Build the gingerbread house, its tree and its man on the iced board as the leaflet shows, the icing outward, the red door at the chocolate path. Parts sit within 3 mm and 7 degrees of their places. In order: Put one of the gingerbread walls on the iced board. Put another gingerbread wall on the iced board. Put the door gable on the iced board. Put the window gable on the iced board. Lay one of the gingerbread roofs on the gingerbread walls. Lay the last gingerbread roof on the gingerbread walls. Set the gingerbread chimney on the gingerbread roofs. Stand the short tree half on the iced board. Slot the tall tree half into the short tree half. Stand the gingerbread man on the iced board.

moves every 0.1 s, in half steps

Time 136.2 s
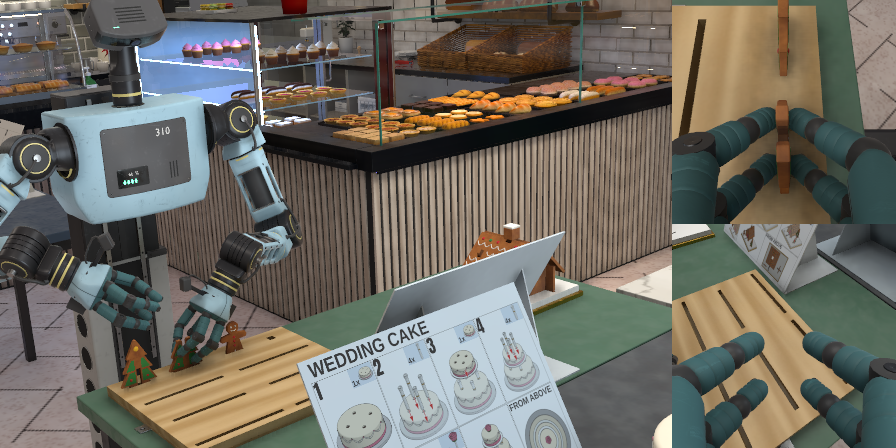C516 R415637600584553509510500401024t519480631i519520631m481520631r481480631e310627640 L419678650449577460438500579004t518509632i519489632m481490632r481510632e459650746

Lt500493496i500512494m500511494r500490495
Lt500489493i500519490m500518490r500483491
Lt500487494i500520490m500519490r500481491
Lr500482491
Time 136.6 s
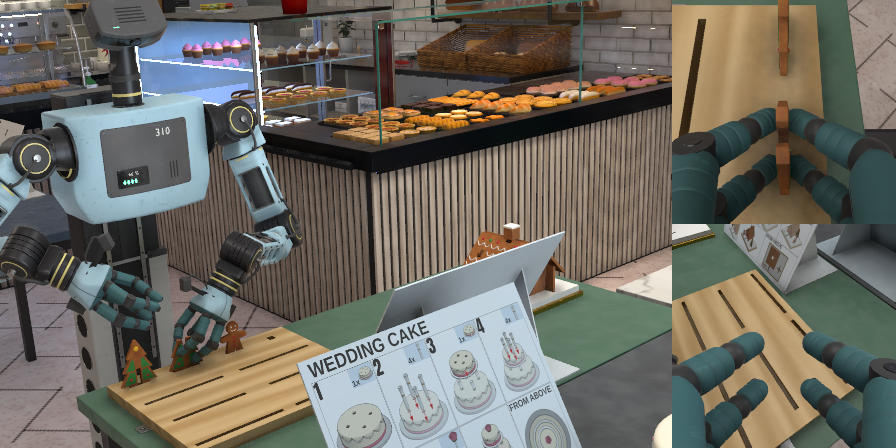C516 R415637600584553509510500401024t519480631i519520631m481520631r481480631e310627640 L419678650449577460438500579001t518508631i519490631m481491631r481509631e459650746

hold
Lt500488494
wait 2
L500476502
L500452502
L500430502
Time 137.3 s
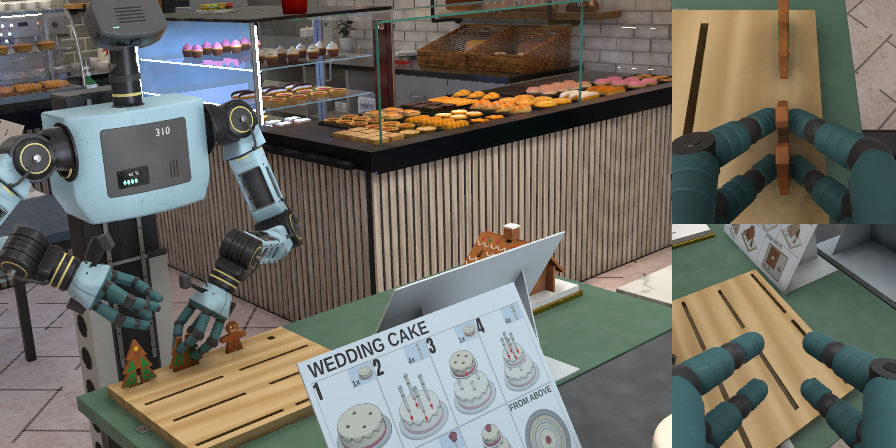C516 R415637600584553509510500401024t519480631i519520631m481520631r481480631e310627640 L419676650449577460438500579001t518508631i519490631m481491631r481509630e460649746

L505420503500498498500
L533424513500490498500
L565434523500480500500
L602454537500470500500
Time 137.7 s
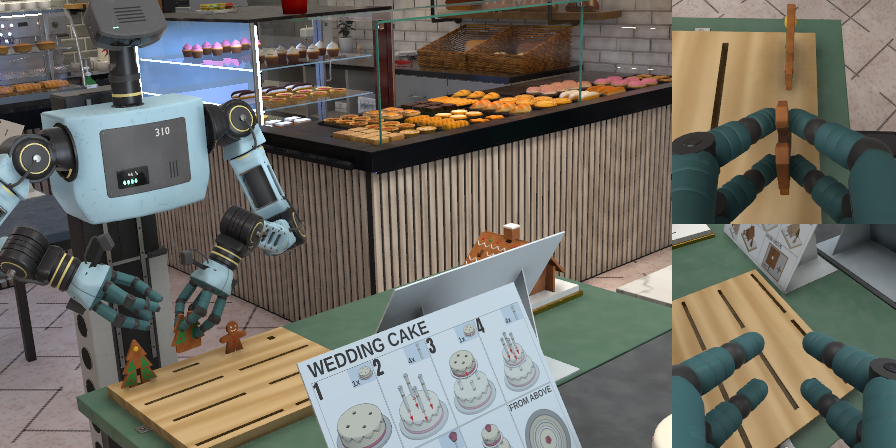C516 R414637600584553509510500401024t519480631i519520631m481520631r481480631e310627640 L422664651452577458435501576001t518508631i519490631m481491631r481509630e462648745

L623472544500462500500
L636486547500458500500
L642496548500456500500
L644500548500456500500
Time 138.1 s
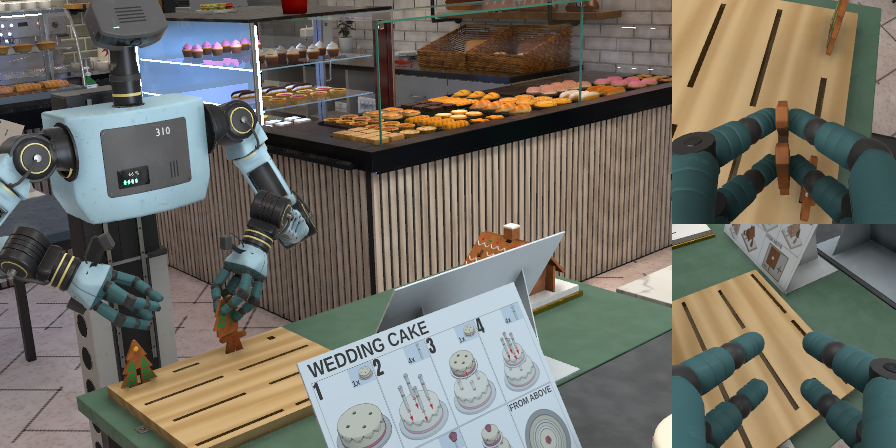C516 R415637600584553509510500401024t519480631i519520631m481520631r481480631e310627640 L442661657461577449421500561001t518508631i519490631m481491631r481509630e468647757

L644500548500456500500
L644500548500456500500
L645500550500456498500
L645500550500456498500
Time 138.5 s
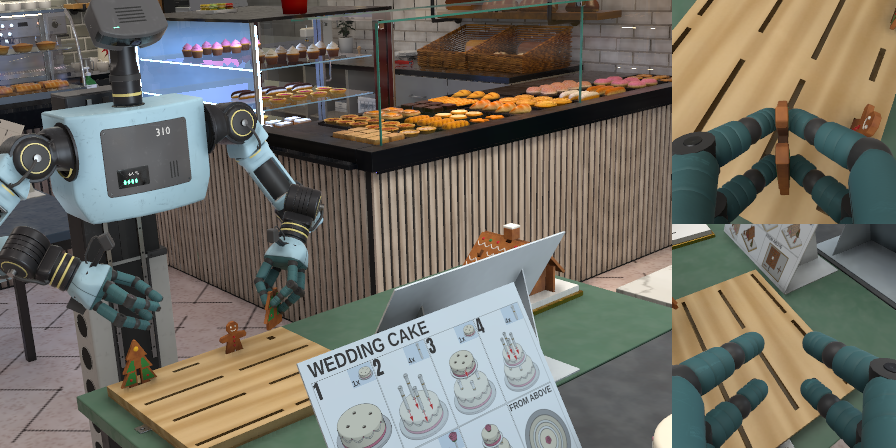C516 R415637600584553509510500401024t519480631i519520631m481520631r481480631e310627640 L464661664473576441409500541001t518508631i519490631m481491631r481509630e471644769

L645500550500456498500
L645500552500454498500
L643500554500454498500
L642502557500454498500e498488535
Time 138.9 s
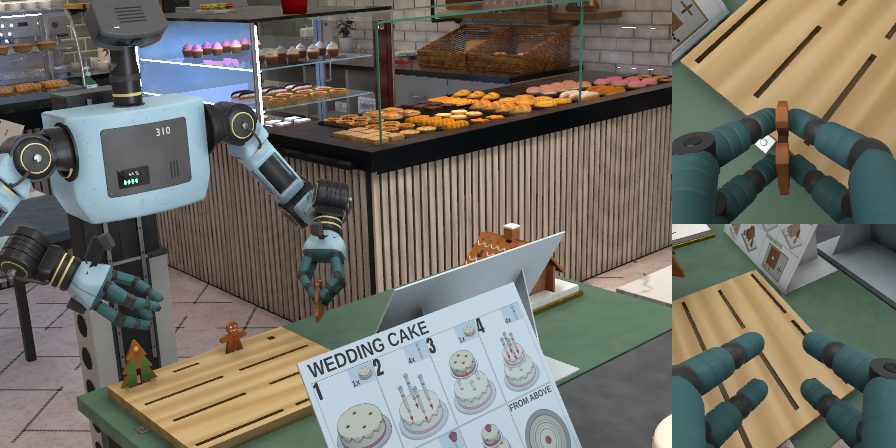C516 R415637600584553509510500401024t519480631i519520631m481520631r481480631e310627640 L486660672488576436402500519001t518508631i519490631m481491631r481509630e472641777

L640502559502454500500
L639502563500454500500
L636502570502452500500
L631504577500452498500
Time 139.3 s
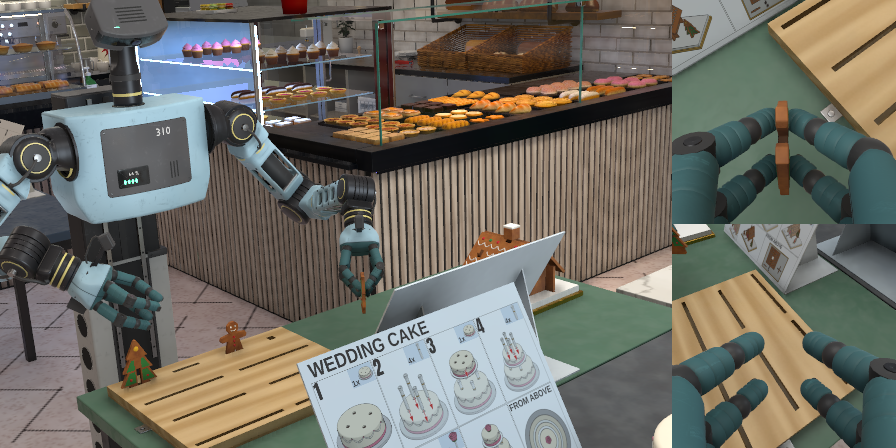C516 R415637600584553509510500401024t519480631i519520631m481520631r481480631e310627640 L508661681503576436400500495001t518508631i519490631m481491631r481509630e472639782

L628506583500452498500
L623510590500452498500
L620514595502452498500
L616516598502452498500
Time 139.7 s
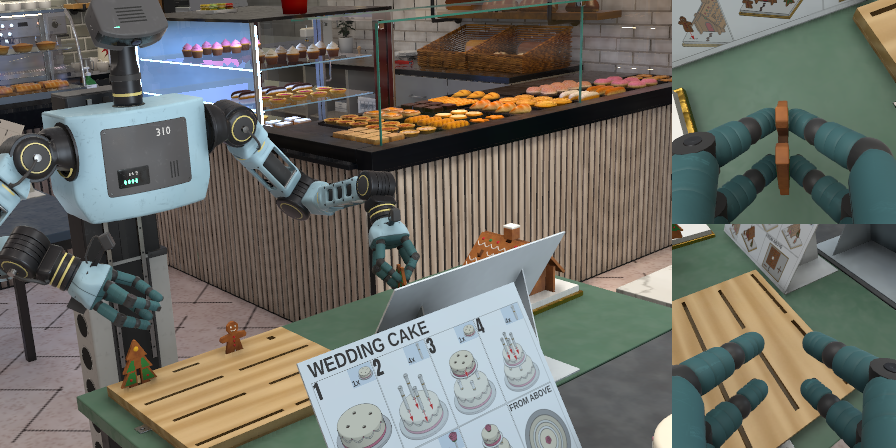C516 R415637600584553509510500401024t519480631i519520631m481520631r481480631e310627640 L527662694519576438404500471001t518508631i519490631m481491631r481509630e470638786

L613518600502452500500
L611520601500452500500
L604522598500454500500
L585534583502462498500
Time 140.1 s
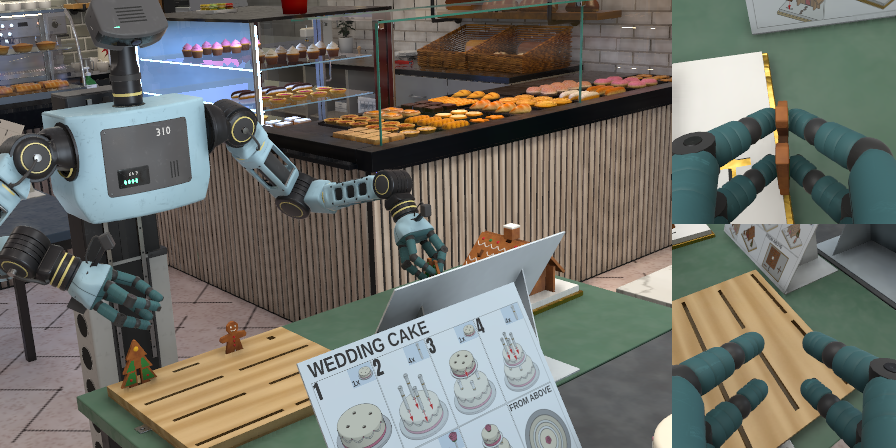C516 R415637600584553509510500401024t519480631i519520631m481520631r481480631e310627640 L545664709533576444414500449001t518508631i519490631m481491631r481509630e469638788

L564542564502470498500
L539536540t500489495i500519490
hold
L506512509
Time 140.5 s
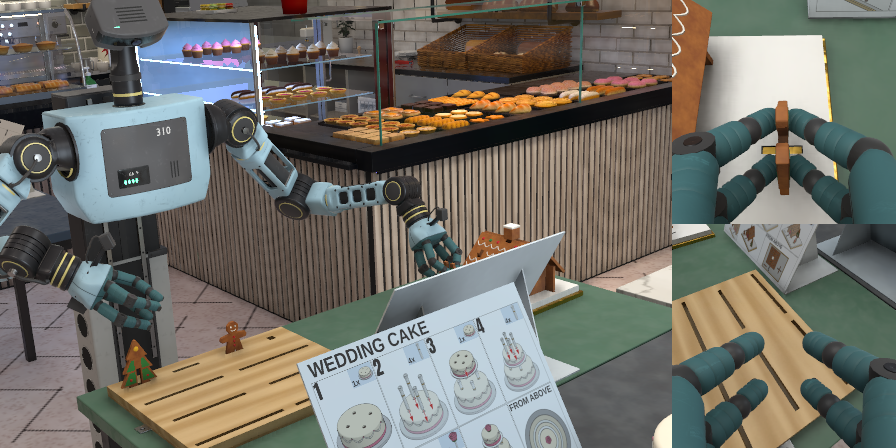C516 R415637600584553509510500401024t519480631i519520631m481520631r481480631e310627640 L553670717540576449421500439001t518508631i519490631m481491631r481509630e469638787

hold
hold
hold
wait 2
L498498500
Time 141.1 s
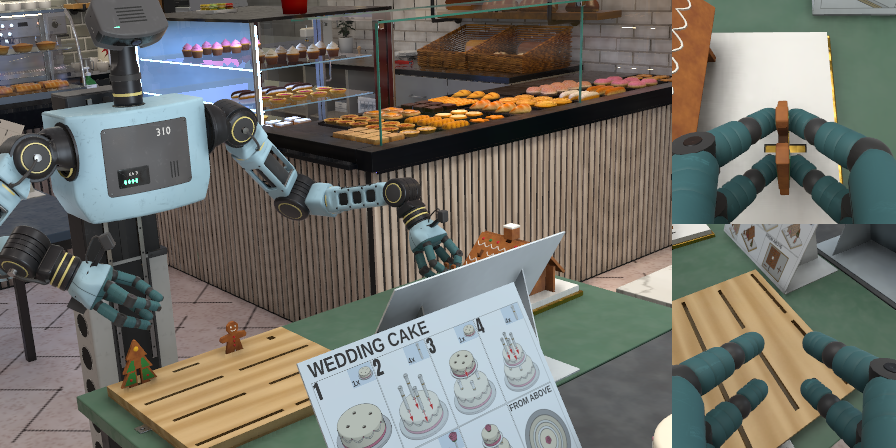C516 R415637600584553509510500401024t519480631i519520631m481520631r481480631e310627640 L554670717541576450422501438001t518508631i519490631m481491631r481509630e468639787

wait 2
L498500500
L498504498
L498510498500502500500
L498514498
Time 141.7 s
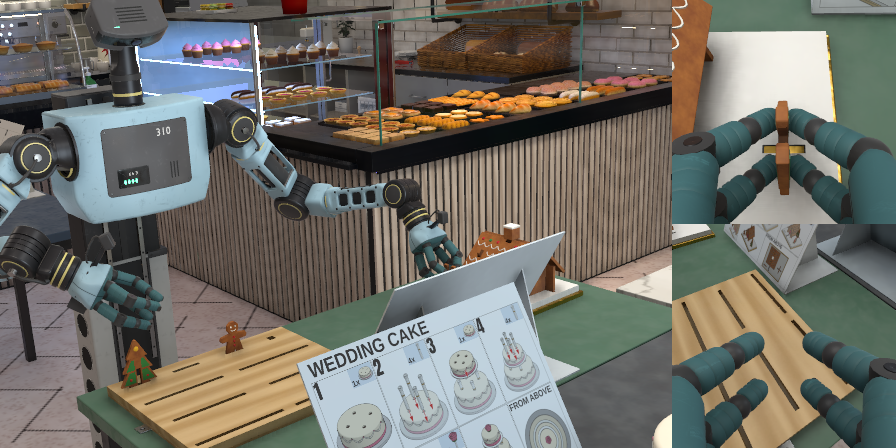C516 R415637600584553509510500401024t519480631i519520631m481520631r481480631e310627640 L553671717540576450421501438001t518508631i519490631m481491631r481509630e468639787

L498514500
L498514500
L498512500
L498514500
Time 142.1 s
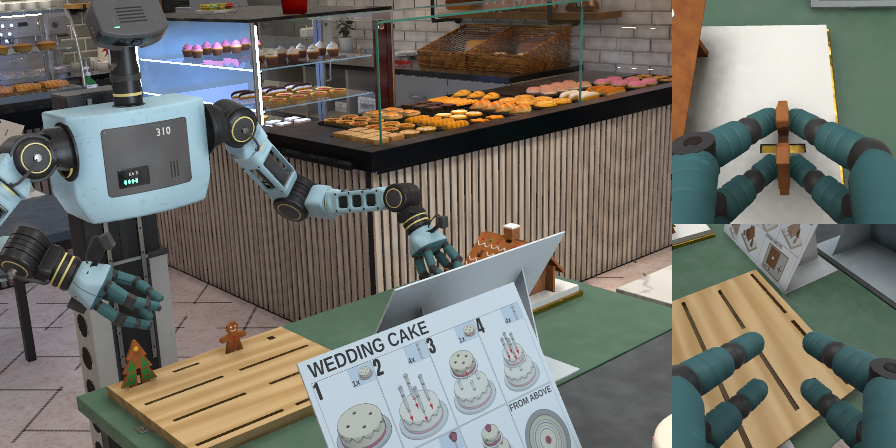C516 R415637600584553509510500401024t519480631i519520631m481520631r481480631e310627640 L553674716540576449421501439001t518508631i519490631m481491631r481509630e468639787

L498514500
L498516500
L498514500
L498512502
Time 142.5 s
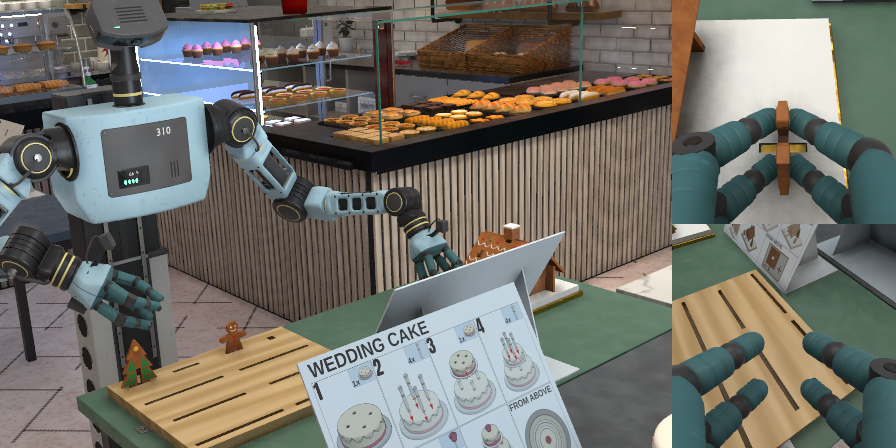C516 R415637600584553509510500401024t519480631i519520631m481520631r481480631e310627640 L553676716540576449421501439001t518508631i519490631m481491631r481509630e467640786

L498508502
hold
hold
L498500500
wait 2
R485514517500490500500 Lt500494498i500510496m500509496r500491496
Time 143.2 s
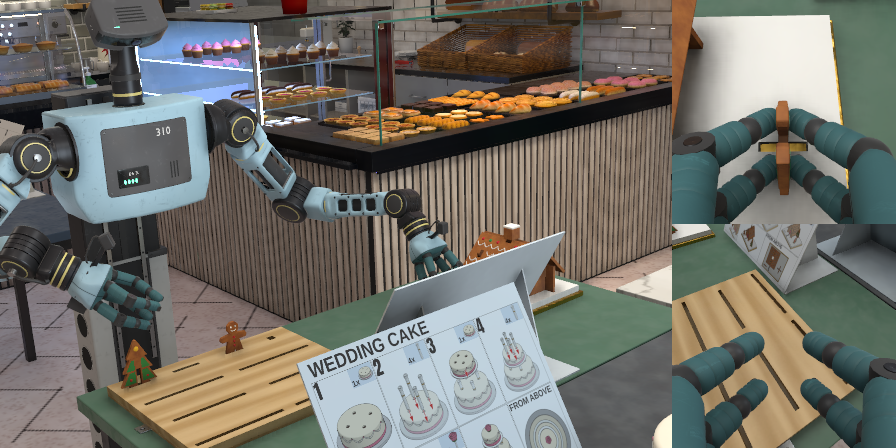C516 R415637600584553509510500401024t519480631i519520631m481520631r481480631e310627640 L553677716540576449421501439001t518508631i519490631m481491631r481509630e467640786

R470530536500480500500 Lt500499500i500499500m500501500r500501500
R449550558500466500500 Lt500502500i500498500m500498500r500502500
R436562574500456500500 Lt500504500i500496500m500496500r500504500
R427572584500450500500 Lt500509500i500493500m500493500r500507500
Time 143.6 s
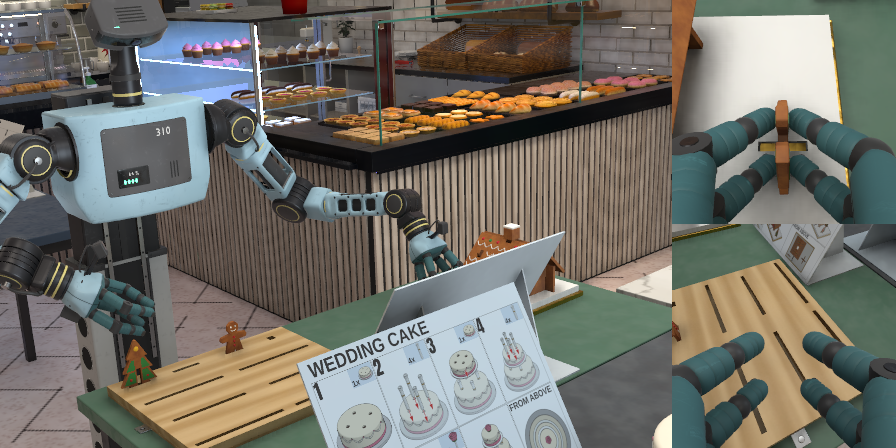C516 R409643607582553520524500403024t519480631i519520631m481520631r481480631e306628644 L553677716540576449421501439006t518510631i519488631m481489631r481511631e467640786

R424576590500446500500 Lt500508500i500493500m500492500r500507500
R425580592500446500500 Li500496500m500495500r500504500
R429580592500446500500 L498494502t500504500i500496500m500495500r500504500
R445578581500456500500 L493474509i500498500r500503500
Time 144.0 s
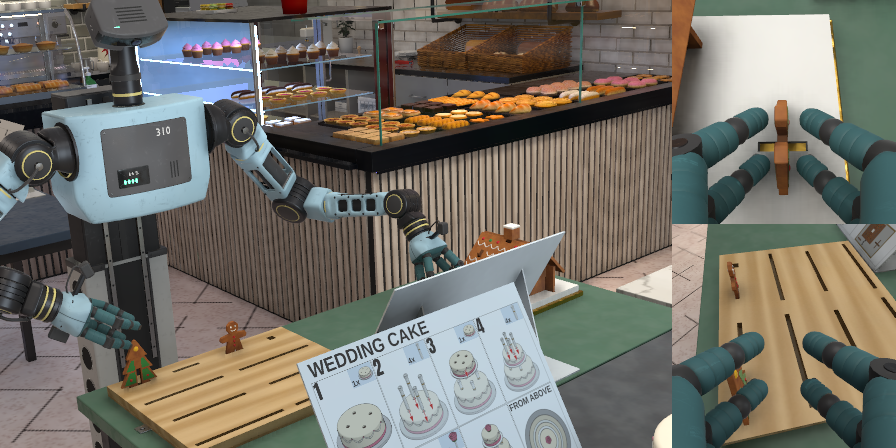C516 R397655621574553541549500413024t519480631i519520631m481520631r481480631e301629651 L553677716540576449421501439020t518518631i519482631m481482631r481517631e467640786

R465572567502466500500 L488450514m500498500
R481552544502478500500 L480422514500504498500
R492530524 L473404509500506498500e505478530
L464390494498510498500
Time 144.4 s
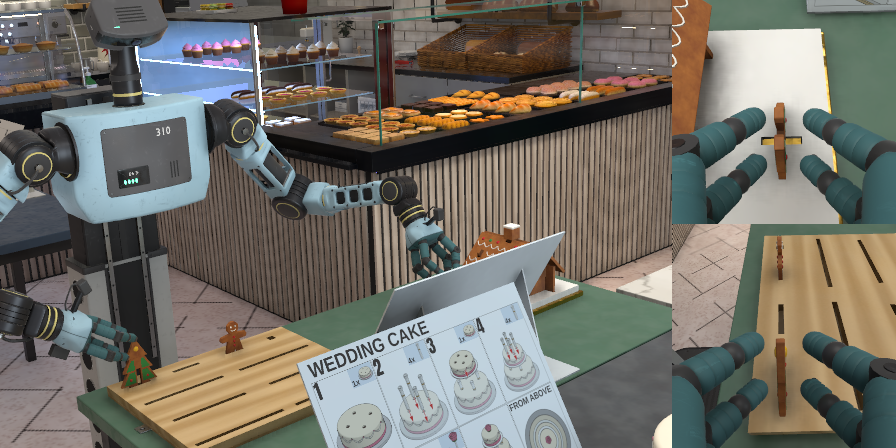C516 R393664629567552552562500421024t519480631i519520631m481520631r481480631e301630653 L551668718540576449420501440023t518520631i519480631m481480631r481520631e467638789

R499504504 L457384477498516498500
L441390453496524499500
L428404435496532499500
L411428418494540499500
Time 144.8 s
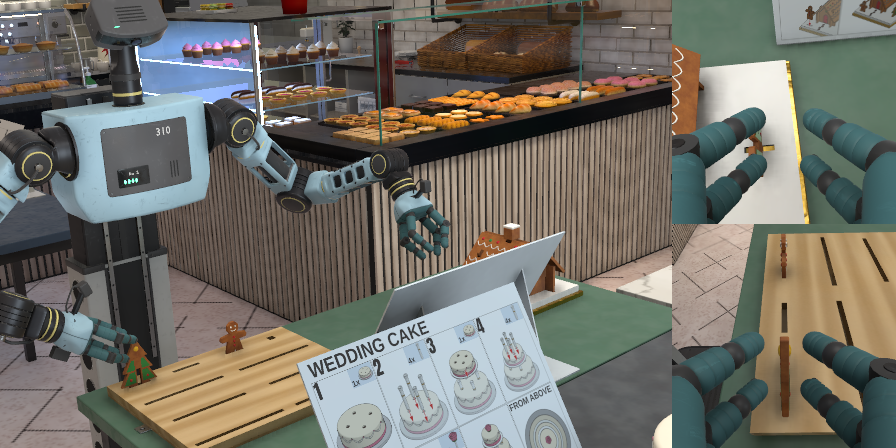C516 R393665630567552553562500422024t519480631i519520631m481520631r481480631e301630653 L543651713535575444415501448023t518520631i519480631m481480631r481520631e470635791

L403450407494544499500
L396470402491546497500
L393484401491548497500
L391492399490548500500
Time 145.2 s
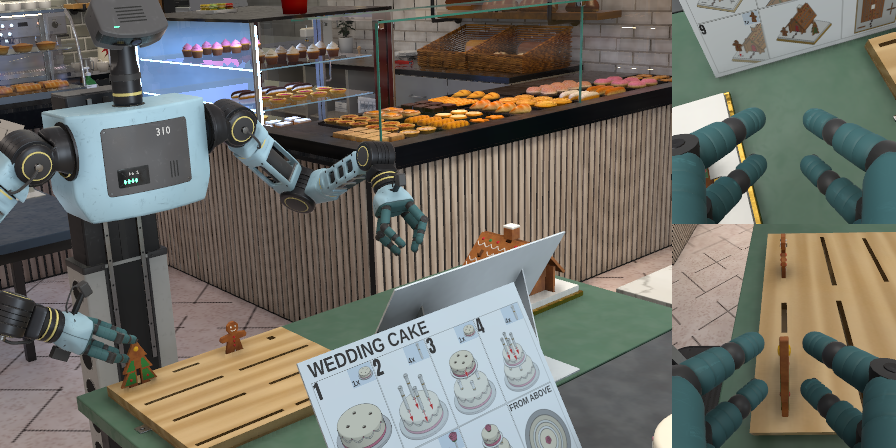C516 R393665630567553553562500422024t519480631i519520631m481520631r481480631e301630653 L528645698523573435405501469023t518520631i519480631m481480631r481520631e472635789

L391496397490550500500
L391500397490550502500
L393500397490550500500
L393502397490548502500
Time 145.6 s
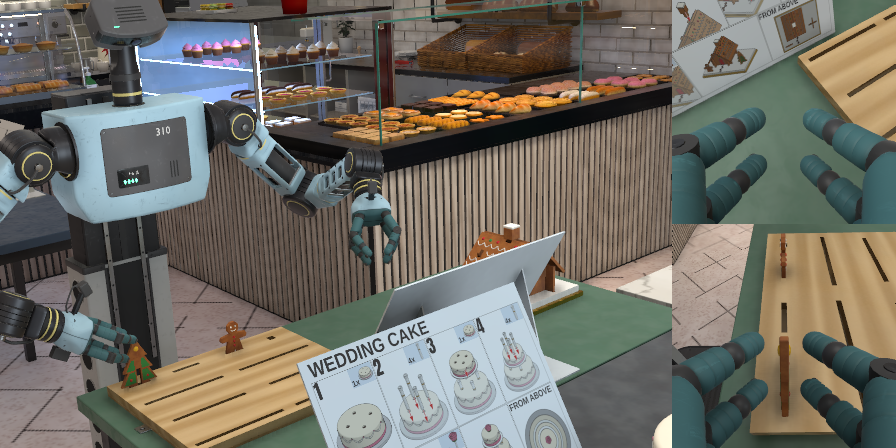C516 R393665630567553553562500422024t519480631i519520631m481520631r481480631e301630653 L512645682505570428400500493023t518520631i519480631m481480631r481520631e475636783

L393506397490548502500
L393512397490548502500
L395518400490546502500
L408522412492542501500
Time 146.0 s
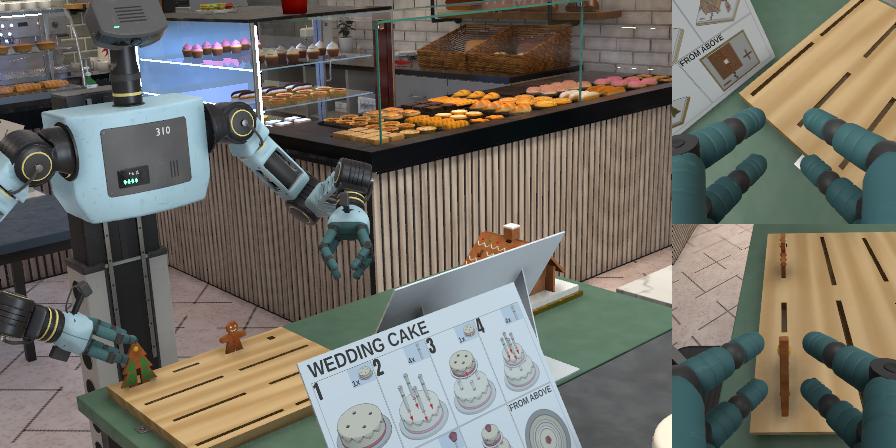C516 R393665630567553553562500422024t519480631i519520631m481520631r481480631e301630653 L495646666487566426402500518023t518520631i519480631m481480631r481520631e477639772

L425524430494534501500
L449518454496522501500
hold
hold
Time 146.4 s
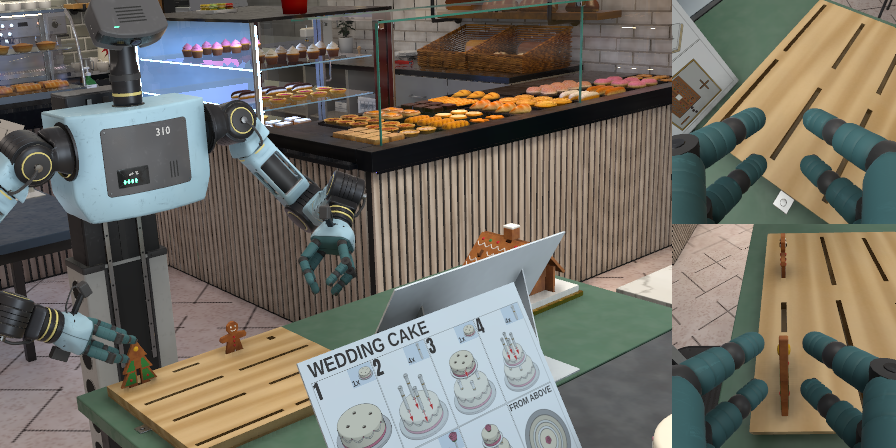C516 R393665629567553553562500422024t519480631i519520631m481520631r481480631e301630653 L486649656476565428405500532023t518520631i519480631m481480631r481520631e477640765

L496502499498502502500
hold
hold
hold
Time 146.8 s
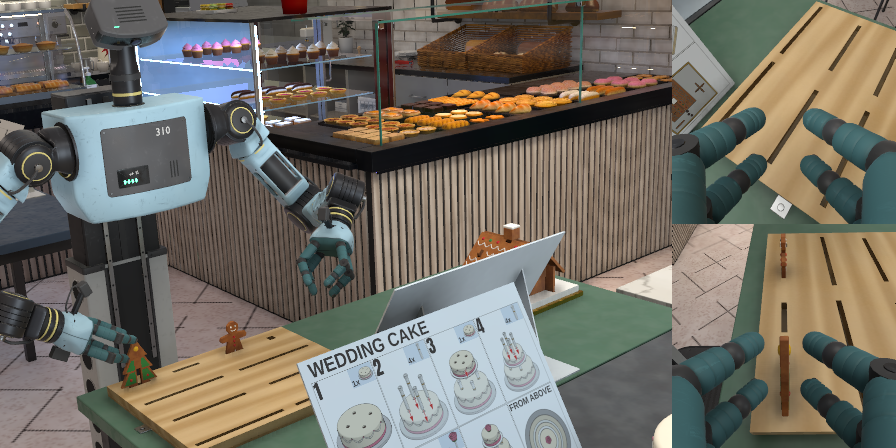C516 R393665630567552553562500422024t519480631i519520631m481520631r481480631e301630653 L485650656475564427406500533023t518520631i519480631m481480631r481520631e477641764

hold
hold
L501498504
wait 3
R505512507498500500500
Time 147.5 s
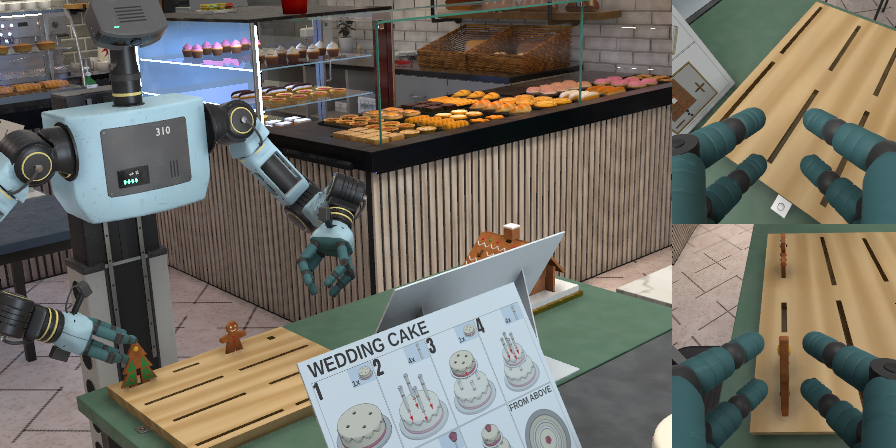C516 R393665630567553553562500422024t519480631i519520631m481520631r481480631e301630653 L485649656475564427406500533023t518520631i519480631m481480631r481520631e477640765

R512526512t500501500
R517536515t500504499i500494499m500495499r500505499
R517536515t500503500i500497500m500497500r500503500
R512526512t500504499i500493498m500493498r500506498
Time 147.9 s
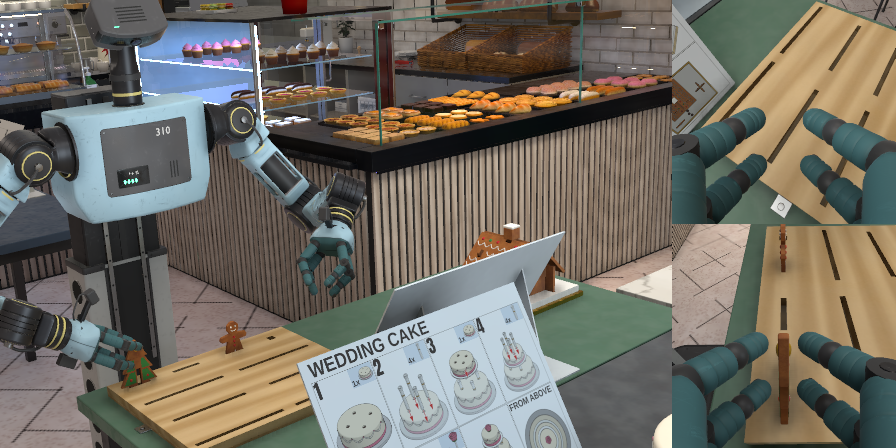C516 R395670631566553553562500422018t519483631i519517631m481517630r481483630e302632654 L486649656475564427406500533023t518520631i519480631m481480631r481520631e477640765

Rt500499500i500501500m500501500r500499500
Rt500504499i500494498m500494498r500505499
Rt500503501i500498501m500498501r500501501
hold
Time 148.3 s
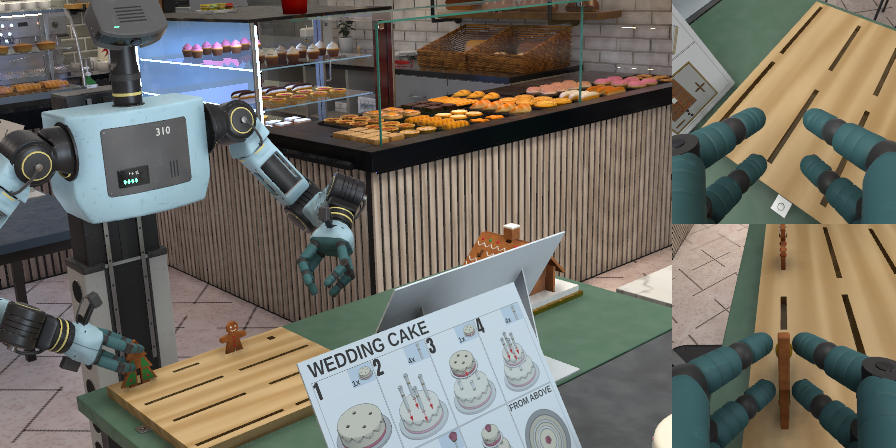C516 R396671632567553553562500422011t519486631i519513630m481513630r481486630e303633654 L485649656475564427406500533023t518520631i519480631m481480631r481520631e477640765

Rt500503501i500498502m500499502r500502502
Rt500505500i500497501m500497501r500503501
Rt500505500i500496500m500496500r500504500
Rt500505500i500494500m500495500r500505500
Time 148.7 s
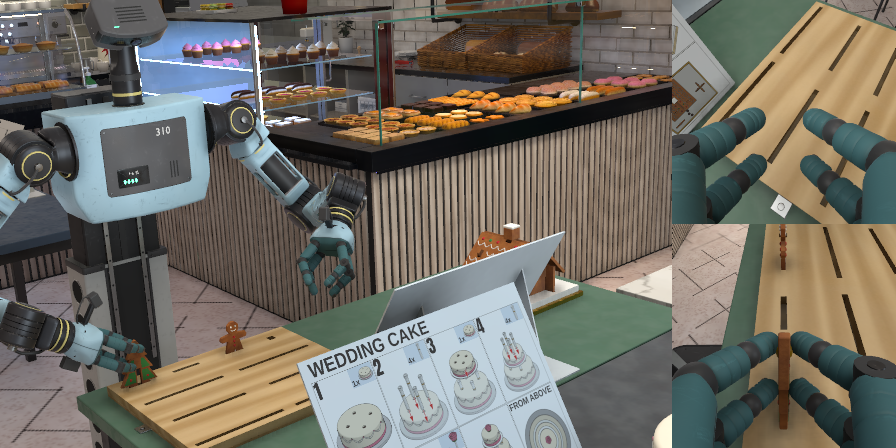C516 R396671632567553553562500422005t519490631i519511631m481511631r481489631e303633654 L486649656475564427406500533023t518520631i519480631m481480631r481520631e477640765

Rt500501500i500499500m500495500r500505500
Rt500502499i500497499m500498499r500501499
Rt500506497i500490495m500492496r500508496
Rt500511495i500483492m500485492r500515493
Rt500513493i500480489m500481490r500519490
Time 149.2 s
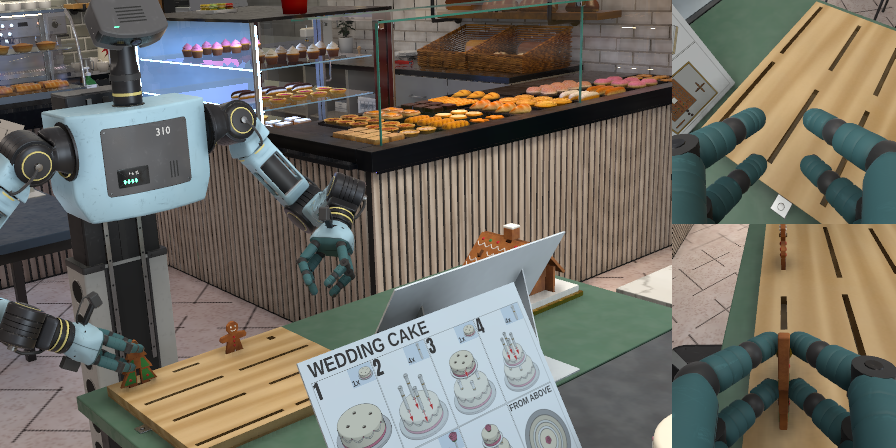C516 R396671632566553553562500422002t519491631i519509631m481509631r481490631e303633654 L486649656475564427406500533023t518520631i519480631m481480631r481520631e477640765

Rt500513494i500481490r500518491
hold
hold
R498480502 L476508512500510498500
R498458500 L451518523500522498500
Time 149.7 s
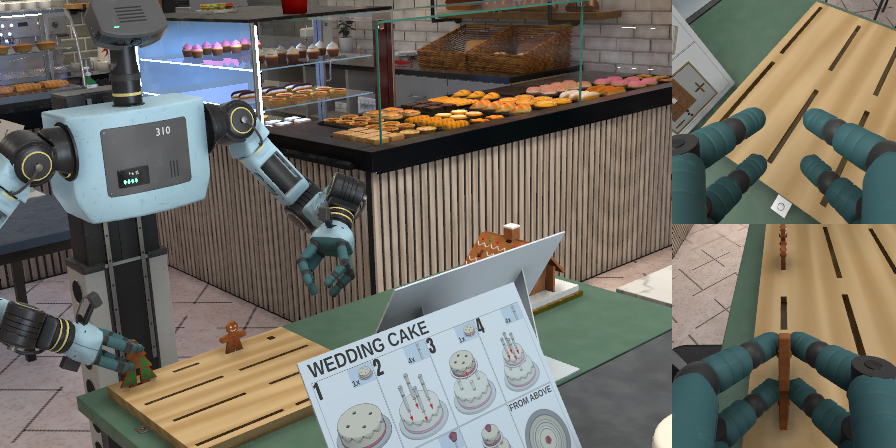C516 R396671632567553553562500422001t519492630i519509631m481509631r481491630e303633654 L485650656474564428406500533023t518520631i519480631m481480631r481520631e477641765

R500440498 L419528536500534498500
R503432491 L398536544500544500500
R515432469 L383542549500550500500
R529434442500500500500 L375544550500554502500
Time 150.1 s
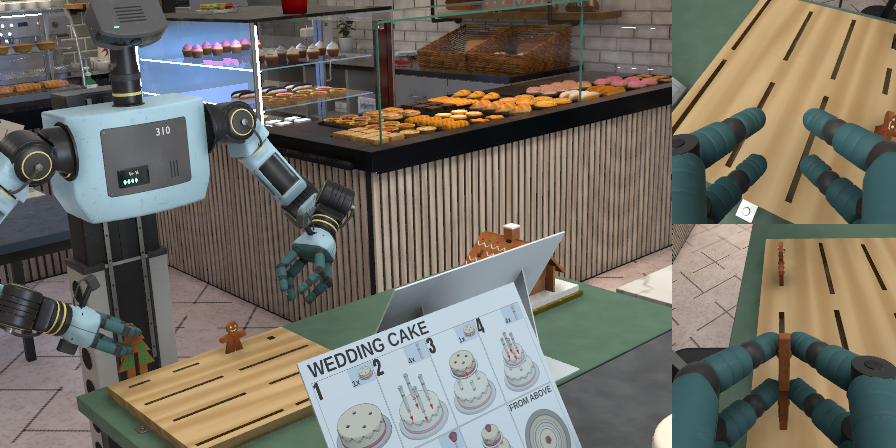C516 R396661631566553552562500422001t519492630i519509631m481509631r481491630e302630652 L471655662461564434414501551023t518520631i519480631m481480631r481520631e474641770

R539438420 L373546550500554500500
R545442409 L376548548500552500500
R540448416 L391554539500544500500
R533458431 L413554527500534500500
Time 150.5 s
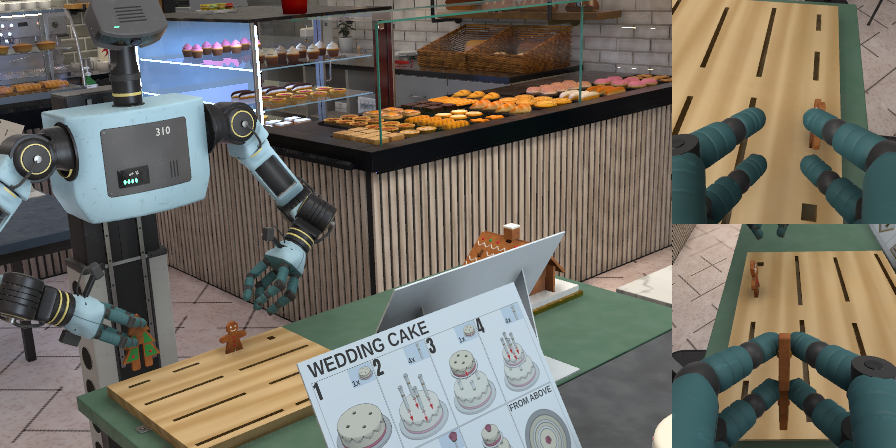C516 R403653618566553553562500422001t519492630i519509631m481509631r481491630e312630642 L452662669445564447431501572023t518520631i519480631m481480631r481520631e471643773

R521472456 L444540516
R512484478 L469524507
hold
hold
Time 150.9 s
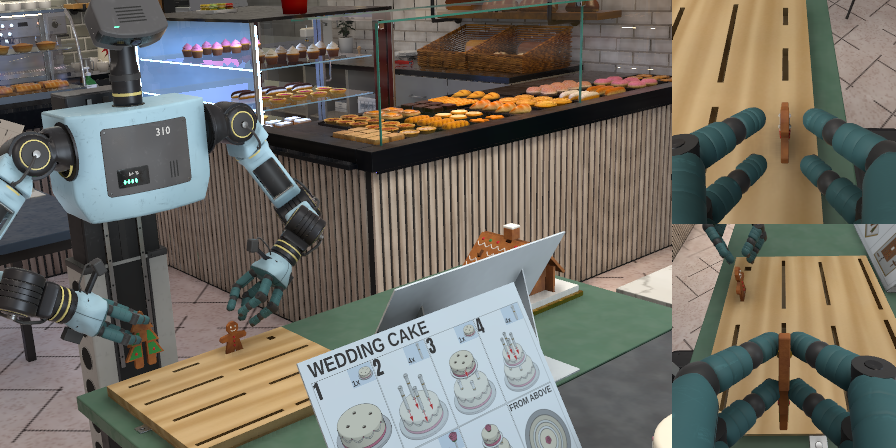C516 R405649612566553553562500422001t519492630i519509631m481509631r481491630e316629638 L445667671441564452437501578023t518520631i519480631m481480631r481520631e469644773

hold
hold
L495512497500502502500
L491526493t500499500i500501500m500501500
L488538490t500496499i500506498m500506498r500495499
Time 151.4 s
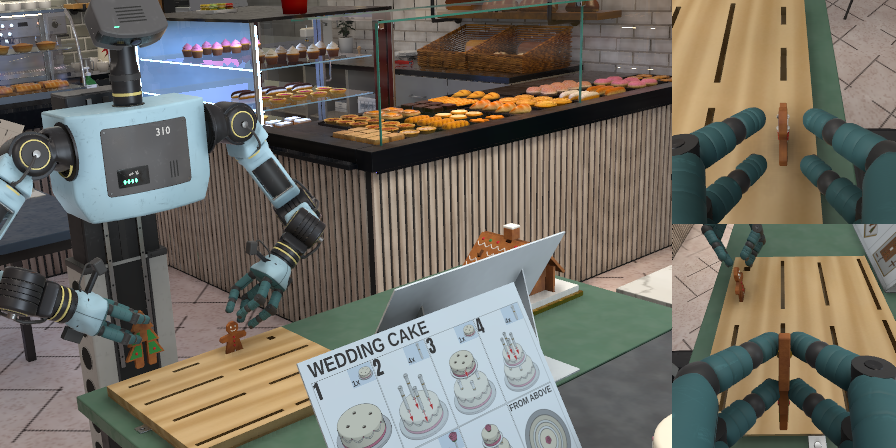C516 R406649612566553552562500422001t519492630i519509631m481509631r481491630e317629638 L444669670440564452438500578023t518520631i519480631m481480631r481520631e469644772

L486538490t500497500i500503500m500503500r500497500
L489528494502500500500t500495498i500507498m500507498r500493498
Lt500501500i500499500m500499500r500501500
L498506500t500501501i500499501m500499501r500501501
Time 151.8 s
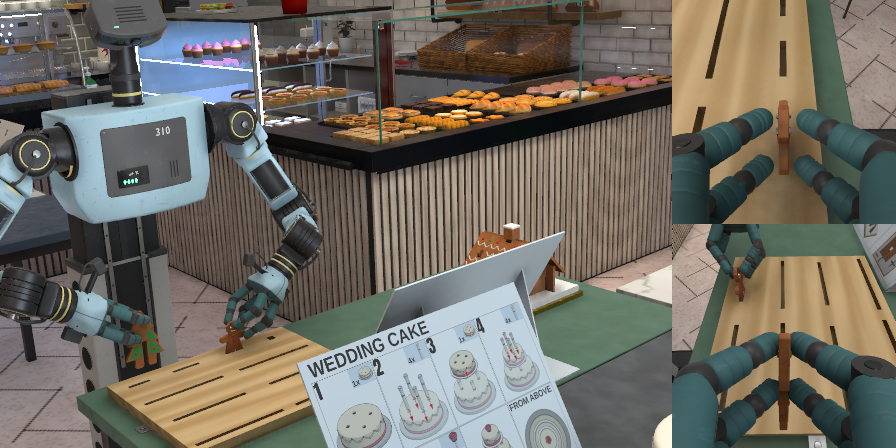C516 R406649612566553552562500422001t519492630i519509631m481509631r481491630e316629638 L442674669440564453438500579014t518516630i519485630m481485630r481515630e467645771

L500502502500500500500t500498501i500502501m500502501r500498501
Li500503501r500497501
Lt500495500i500504500m500504500r500496500
Lt500495500i500505500m500505500r500496500
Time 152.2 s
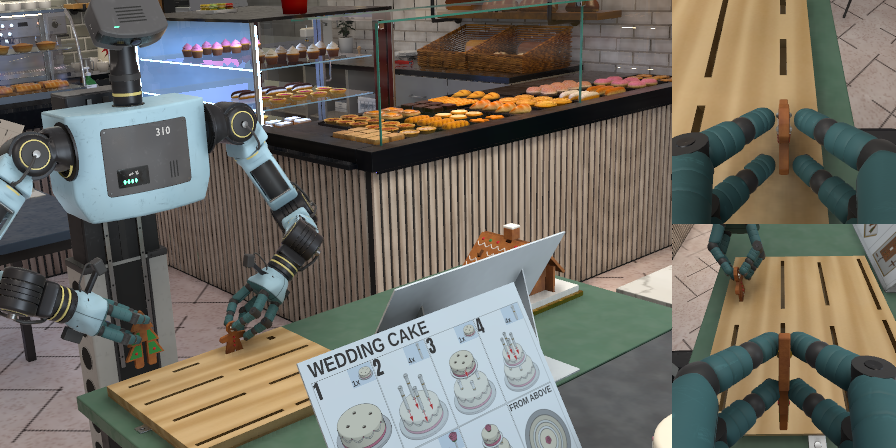C516 R406649612566553552562500422001t519492630i519509631m481509631r481491630e316629638 L443674669440564453438500579011t518514631i519487631m481487631r481514631e467645771

Lt500495500i500505500m500505500r500495500
Lt500495500i500505500
Lt500499500i500499500m500505500r500495500
Lt500497498i500505498m500504498r500496498
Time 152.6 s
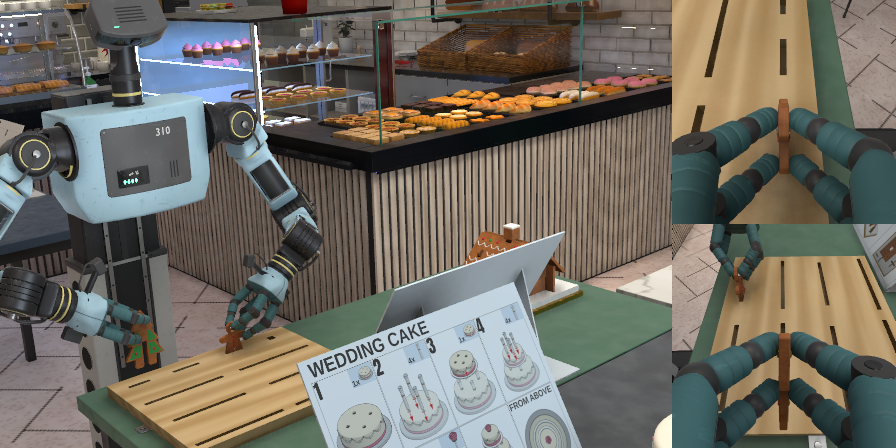C516 R406649612566553552562500422001t519492630i519509631m481509631r481491630e316629638 L443674669440564453438500579004t518510632i519489632m481490631r481511631e467645771

Lt500492496i500513494m500512495r500489495
Lt500488494i500520490m500518490r500483491
Lt500488494i500520490m500519490r500482490
Li500519491
Lr500483491
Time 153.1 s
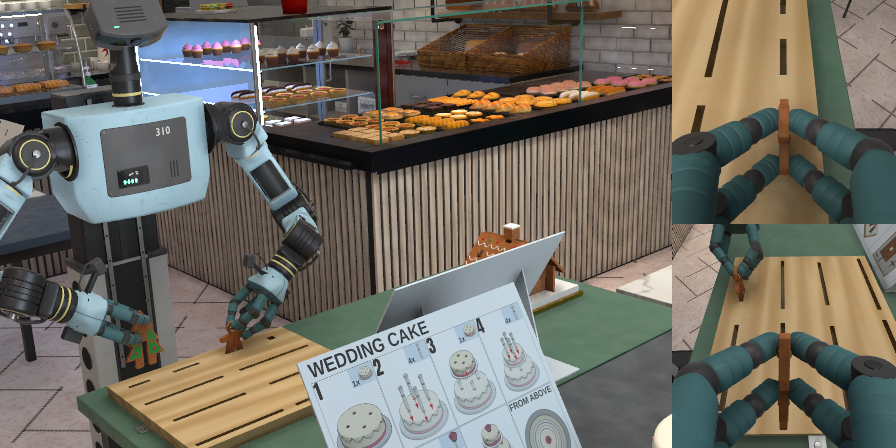C516 R406649612566553552562500422001t519492630i519509631m481509631r481491630e316629638 L443674669440564453438500579001t518509630i519491631m481491631r481509630e467645771

Lt500489495
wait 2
R520486511 L498476502
R542472521 L500454502
R573454536 L507434505
